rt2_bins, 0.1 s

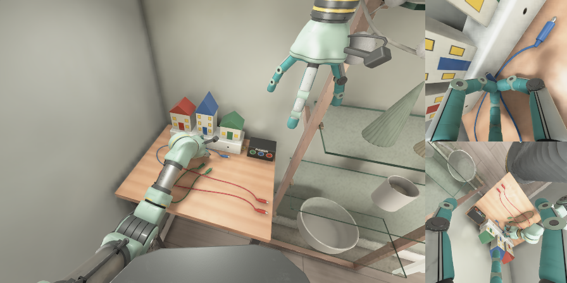R 446 -206 408, 0 -1 -100, 0 100 -1, 142, tips 0 -82 147, 71 41 147, -71 41 147. L 692 21 36, 69 -22 -69, -59 -72 -36, 1, tips 0 9 133, 5 -3 130, -8 -7 134. Base. Head -2 43. Camera 109 -4 611, 73 -3 -68, -4 -100 0

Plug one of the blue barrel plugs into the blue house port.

0 128 128 128 128 128 128 0 128 128 128 128 128 128 128 128 128 128 128 128 126 122 127 255 128 128 128 128 128 128 128 128 128 128 128 128 128 128
